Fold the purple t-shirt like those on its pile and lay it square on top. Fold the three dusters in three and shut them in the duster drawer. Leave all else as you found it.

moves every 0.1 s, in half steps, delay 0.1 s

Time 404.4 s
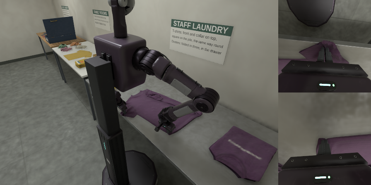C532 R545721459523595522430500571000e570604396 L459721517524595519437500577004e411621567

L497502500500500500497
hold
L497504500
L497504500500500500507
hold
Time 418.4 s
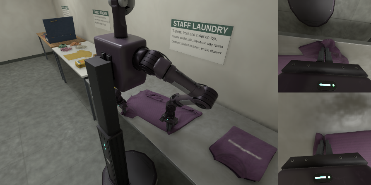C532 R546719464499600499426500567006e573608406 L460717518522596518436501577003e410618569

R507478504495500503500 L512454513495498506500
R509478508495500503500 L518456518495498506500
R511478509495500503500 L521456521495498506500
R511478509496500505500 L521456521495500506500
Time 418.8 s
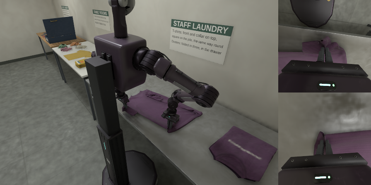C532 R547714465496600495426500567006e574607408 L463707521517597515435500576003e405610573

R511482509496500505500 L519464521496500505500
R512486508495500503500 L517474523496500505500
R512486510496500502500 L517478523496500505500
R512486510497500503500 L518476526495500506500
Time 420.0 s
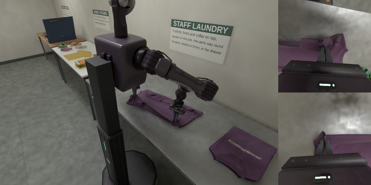C532 R558706474486598486426500568006e578606419 L483691542505600504433500574003e415614575

R521498518495500503500e510484540 L539504544495498506500e549482529
R521502518495500503500e510484540 L537510543495498506500e547482525
R520504517496500505500e509486542 L536516541495500506500e546482521
R519506514496498505500e503492539 L534520540495500506500e547482519
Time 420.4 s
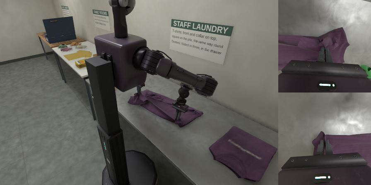C532 R564707479483597482427500568006e580603429 L493693553499600500432500573003e428609582

R519508514496500502500e500500537 L535520538496498505500e548480518
R518510513496500502500 L532524536496498505500e548482515
R515512513495500503500 L529530533495498506500e547490509
R514514512496500505500 L525536532495498506500e545504499
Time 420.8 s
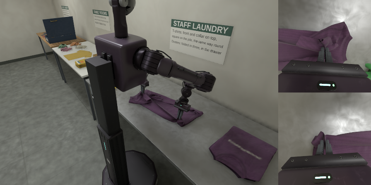C532 R568708482481596479426500568006e580603434 L500697560496600496431500573003e436606584

R515516510496500505500 L526536531496498505500e542512494
R513518509495498503500 L523538525496500505500
R509520508495498503500 L517542520496500505500
R506520505495500503500 L514546517495498506500
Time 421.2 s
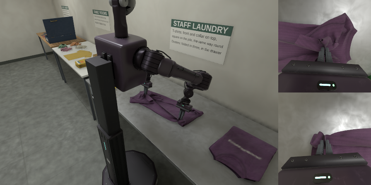C532 R571712485477594475426500568006e578605442 L506706567491599492431500572003e445608583

R507520504 L513546516495498506500
R506512502499500502500e491502532 L509530511
R503504500
L498500499
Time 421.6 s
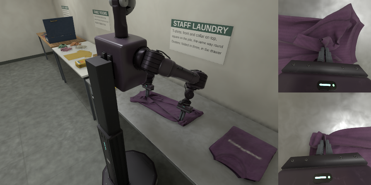C532 R573717487475593473426500568006e576607449 L509715571488598488430500572003e453611580

hold
hold
hold
hold
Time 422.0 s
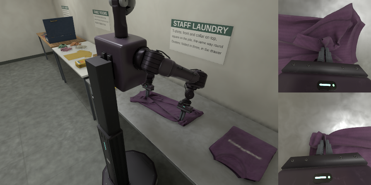C532 R573716487475593473426500568006e576607449 L509715571488599488430500572003e453612580

R497498497 L490498502
R495498496 L482498503
R495498493e502492510 L478498505
R495500493500500500540e502490513 L478498505500500500540
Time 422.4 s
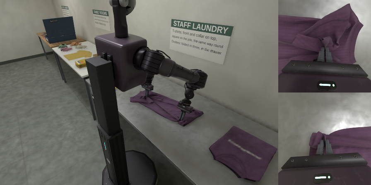C532 R573717487475593473427500568006e576607449 L507715571488599488430500572003e451611580

R497498497500500500540
R500498497500500500540
R501498496500498500540
R500500497500498500527 L498498499
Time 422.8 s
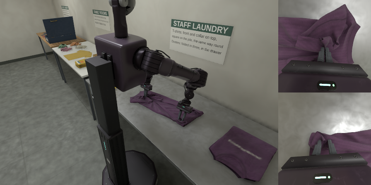C532 R572717486475593473427500568030e577605449 L505715572488599488430500572009e449611581

hold
hold
hold
hold
hold
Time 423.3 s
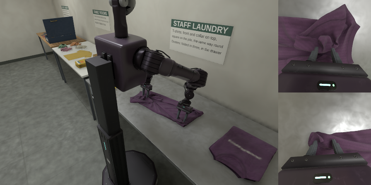C532 R572717486475593473426500567050e577605450 L505715572488599488430500572043e449611581

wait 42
R498494499500500500505 L498494499500500500506
R506474505e506480511 L502474501
R512452510e514458515 L506452505
R515442513e517446517 L508444507
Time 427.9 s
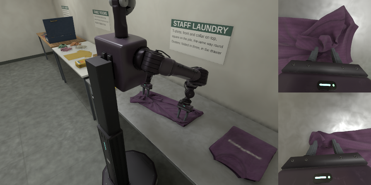C532 R574713487475593473426500567055e577603450 L505712573488599488430500572043e448610582

R515442510501500498500e516446512 L502444507500502500512e504462520
R507442501510490495500e523448480 L469454508503510497500e479446527
R496442489518480492500 L438464510505518494500e442450524
R489442482520476489500 L418470506504522493500e422462514
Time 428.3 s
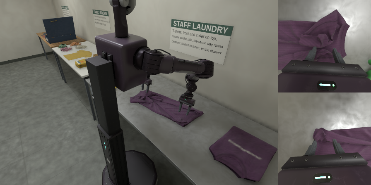C532 R576701489479595476423499563055e582591448 L502701575489599490434500575055e445601586

R487440484522476487500 L417470508504522493500
R488442487522476490500 L419472512504522493500
R490444487522476490500 L421474512504522493500
R492444488520476489500 L424472511504522493500
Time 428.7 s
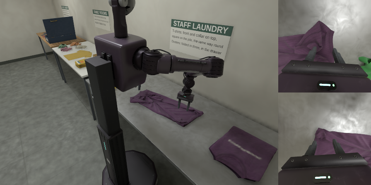C532 R573688486491599489412497548055e586582432 L484695578494600495448501585055e426593588

R490442487520476489500 L423472510505522494500
R489442485522476490500 L420472510505522494500
R490446487522478490500e488472434 L426472510505520494500
R494466492514486493500e492480464 L455482503504512495500
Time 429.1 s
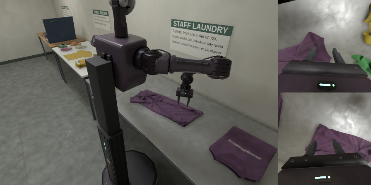C532 R572675483501600505405499530055e585575416 L467689581498600499463500593055e406583584

Re498496490 L484494500
hold
R503502500
hold
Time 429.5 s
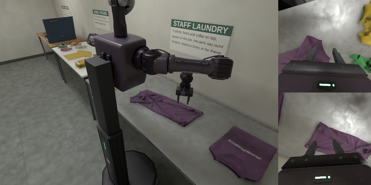C532 R571673483502600509404500527055e584573411 L464687581500600500466500594055e400579581

hold
R495496493
R497496492 L495498496
hold
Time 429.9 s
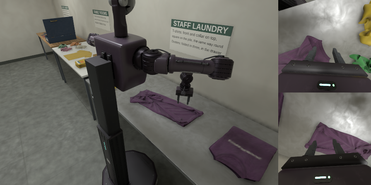C532 R571672482502600508404500527055e584573410 L463687581500600500466500594055e400579581

L500498497500502500500
hold
hold
R502532494497488500497
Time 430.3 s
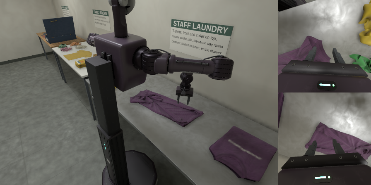C532 R571672482502600508404500527055e584573410 L463687581499600500467500594055e400579581

R508566491494476500500
R512580489494472500500 L498500499
R513578490494470500500
R512576489496472499497e504524535
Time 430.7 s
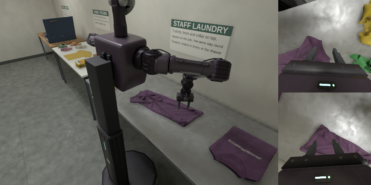C532 R573686481501600505400500510052e585577414 L463687581500600500467500594055e400579581

R511576491496472499500
R511576491496472499497
R509572489494474500500
R507558492497484500497
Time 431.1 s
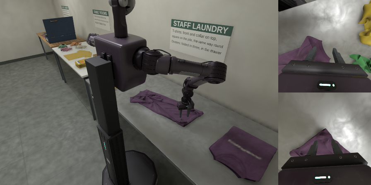C532 R576703479500600500401500488046e585584422 L463687581500600500467500594055e400579581

R503542497
R498534499501500498497
R498534499e497516519
R500534497500500500497e497514521
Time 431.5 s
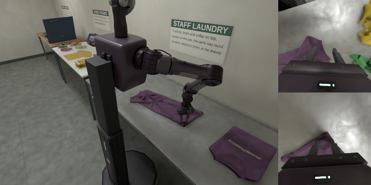C532 R576713479500600500401500483040e585590426 L463687581500600500467500594055e400579581

R500532497
R498520499500500500497
hold
R500500497501500498497
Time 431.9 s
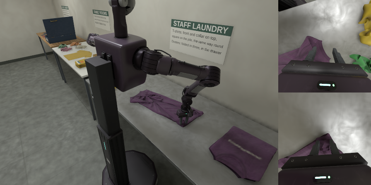C532 R576719479500600499401500483034e584593430 L463687581500600500467500594055e400579581

hold
R500500497500500500497
hold
R500504497500500500497
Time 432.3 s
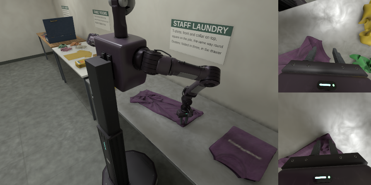C532 R576719479500600500401500483028e584593430 L463687581500600500467500594055e400579581

R500506497
R500506497500500500497
R500506497
R500506497500500500497
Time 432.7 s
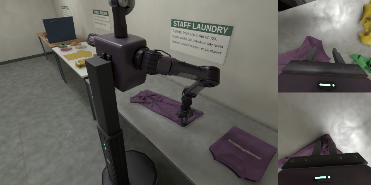C532 R576719479500600500401500483023e584593430 L463687581500600500467500594055e400579581

R500506497
R500506497500500500497
R500508497
R500508497500500500497
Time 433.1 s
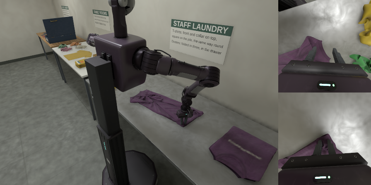C532 R576720479500600500401500483019e584593430 L463688581500600500467500594055e400579581

hold
R500506497500500500497
hold
hold
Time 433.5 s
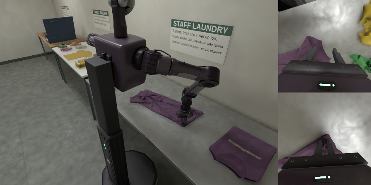C532 R576720479500600500401500483015e584593430 L463688581500600500467500594055e400579581

R501474498
R503448497500502500500
R501436498
R500436497
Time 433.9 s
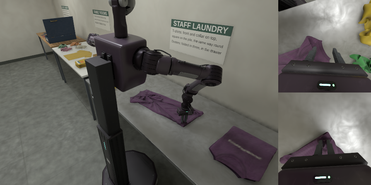C532 R576713479500600499401500484014e585590427 L463688581499600500467500594055e400579581

R501458498
R500486500502500501500
hold
R500500497
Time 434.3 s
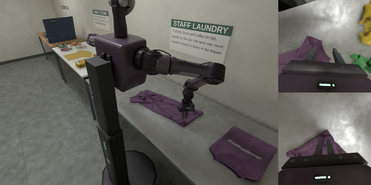C532 R577705479500600500401500484014e585586423 L463687581500600500467500594055e400579581

R503496500500500500540 L502504494500500500497
R526482509500494500540e504484514 L514526472500506500500
R553468522500488500540 L526552448500512500500
R566462531500484500540 L532564438500514500500
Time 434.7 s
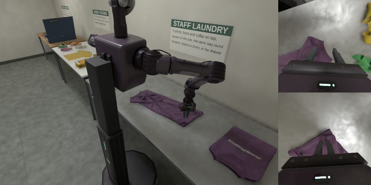C532 R581703480500600500402500481014e586584424 L465692577499600500470500595055e402581582

R566462531500484500539 L534564437500516497500
R565460529500484497500 L534564437500516497497
R563464528500484497515 L528562440501514498500
R555486537500482500500 L516556463500508500497
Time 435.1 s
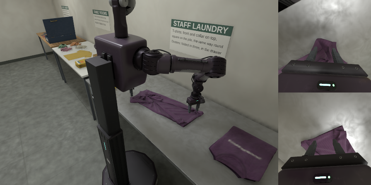C532 R596695487500600500405500469061e586580428 L473706564500600500481500598049e412592584

R546508548500478500500e495504570 L505548488500502500500
R542520552500478500500 L498546499500500500497
R541520551500480500500 L497544500
R522512530500486500500 L498526499501500498497
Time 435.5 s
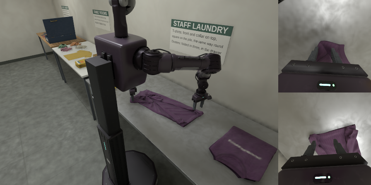C532 R607697497500600500411500454061e586580440 L474718561499600500483500599043e419599584

L500506497
L498498496500500500497
hold
L501498498500500500497
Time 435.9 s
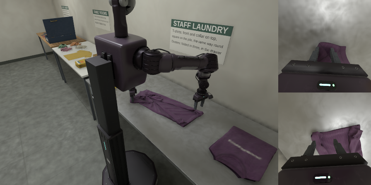C532 R608697500500600500413500451061e585582445 L474720561500600500483500599037e420601583

hold
L500500500500500500497
R500500500 L500500500
R500500500 L502500501500500500497
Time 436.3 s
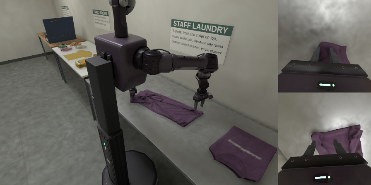C532 R609698500500600500413500451061e585582445 L474720561500600500483500599031e420601583

R500500500
L500500500501500498497
hold
L497498497500500500497
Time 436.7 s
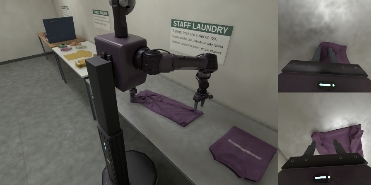C532 R609698500500600500413500451061e585582446 L474720561500600500483500599025e420601583

hold
L501500498500500500497
hold
L498502499500500500497
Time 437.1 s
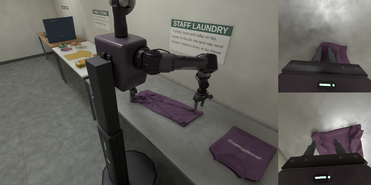C532 R609698500500600500413500451061e585582446 L474720561500600500483500599019e420602583

hold
L498500499500500500497
hold
L497500503
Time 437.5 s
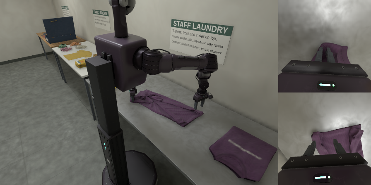C532 R609698500500600500413500451061e585582446 L474721561500600500483500599013e420602583

L493502508
L492502512
L492500512
L492500512
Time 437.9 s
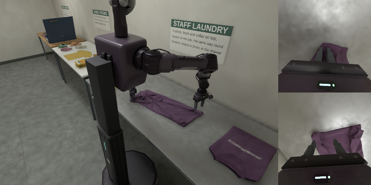C532 R609698500500600500413500451061e585582446 L473721563500600500483500599013e420601583

L491500513
L491500513
L492500512
L491500511
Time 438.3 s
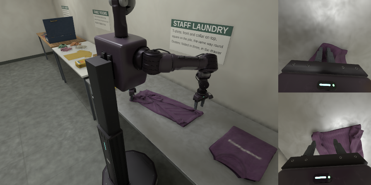C532 R609698500500600500413500451061e585582446 L472721567500600500483500599013e418600583

L491500511
L492500512
L494500510
L495500506
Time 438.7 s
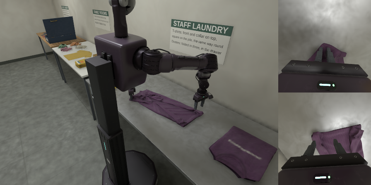C532 R609698500500600500413500451061e585582446 L470721569500600500483500599013e417599583

hold
L497500500
hold
L500496497
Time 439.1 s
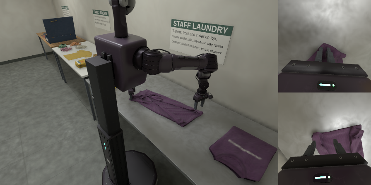C532 R609698500500600500413500451061e585582446 L470721570500600500483500599013e417599583

L500476497
L498456499
L498444499
L503442497500502500540
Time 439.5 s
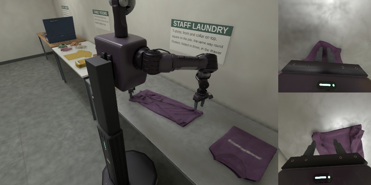C532 R609698500500600500413500451061e585582446 L470713570500600500483500599013e413595584

L524452476500504500540
L550462451500506500540
R500500497 L565468440500508500540
L565468440500508500540
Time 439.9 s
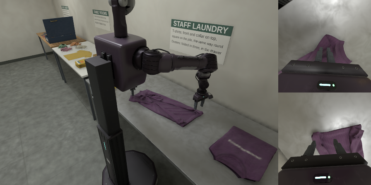C532 R609698500500600500413500451061e585582446 L479704562500600500487500599027e418596585

L565466440500508500533e572526509
L563468439502508501500e580526508
L563468439502508501500e585528502
L563468439500508500500e589522498
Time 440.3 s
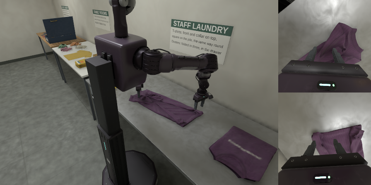C532 R609698500500600500413500451061e585582446 L491698550500600500493500600057e430600586

L562468440500508500500e599504498
L562468440500508500500e612484499
L563466439500508500500e620466495
L558468442500508500500e617456487
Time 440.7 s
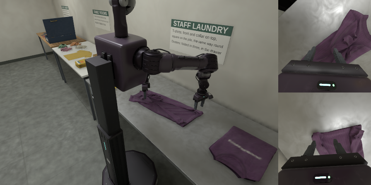C532 R609698500500600500413500451061e585582446 L505691537500600500499500600060e451602585

L536480465e574468487
L510492488
hold
hold
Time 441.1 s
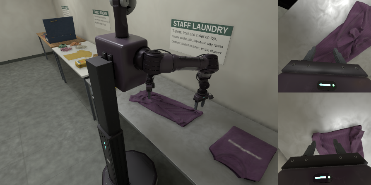C532 R609698500500600500413500451061e585582446 L512688530500600500501500600060e467595583

L497500500500500500500
hold
B500497500
B500489500
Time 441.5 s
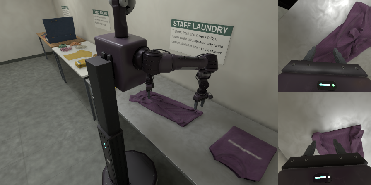C532 R609698500500600500413500451061e585582446 L512688530500600500501500600060e467595583

B500476500
B500464500
B500455499
B500450499
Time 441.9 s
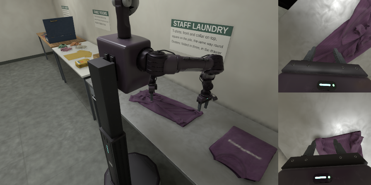C532 R618698489500600500413500451061e594582434 L521688519500600500501500600060e477595572

B500449499
B500452499
B500459500
B500470500
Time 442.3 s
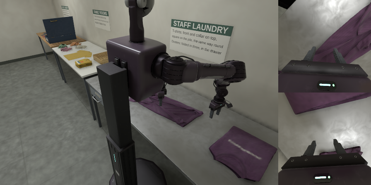C532 R632698472499600500413500451061e607582418 L536688502500600501502499600060e490595556

B500483500
hold
hold
hold
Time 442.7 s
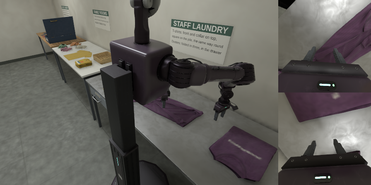C532 R635698469500600500413500451061e610582415 L538688499500600501502499600060e492595553

hold
hold
hold
hold
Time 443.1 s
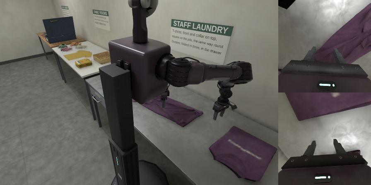C532 R634698469500600500413500451061e610582415 L538688500500600500502500600060e493595553

hold
hold
R487498515500514500500 L511504494501492498500e522494493
R481502528501530498500 L526510485500484497500e537488487
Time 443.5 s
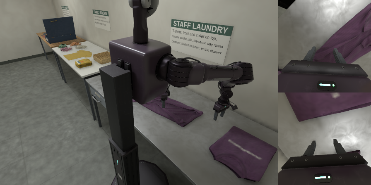C532 R634698469500600500412500452061e610582415 L538688499500600500501500600060e493595552

R480504536501534498500 L531512482500482497500
R480504536503534500500 L531512482501482498500
R478500534503536500500 L531512482501482498500
R477502533500536500500 L530512484500482497500
